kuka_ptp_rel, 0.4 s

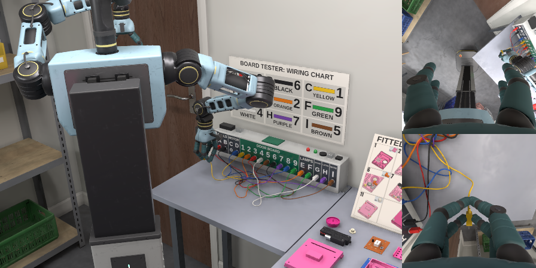R joints 13 67 -49 113 -126 70 94, 344 -310 95, 0 1 -100, -61 79 0, 0, tips 19 -3 131, 19 6 132, -19 11 130, -19 -10 131. L joints 121 9 -90 82 -60 98 -15, 410 -31 530, 0 0 -100, 0 -100 0, 112, tips 19 66 131, 19 -66 131, -19 -66 131, -19 66 131. Torso joints 864. Base. Camera -1314 -152 936, 91 -8 -40, -11 -99 -5

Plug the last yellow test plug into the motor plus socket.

R: PTP_REL {A1 0.95, A2 -3.50, A3 5.28, A4 -8.61, A5 2.22, A6 2.23, A7 21.86}
L: PTP_REL {A1 0.01, A2 0.05, A3 0.01, A4 0.07, A5 0.01, A6 -0.01, A7 0.03}
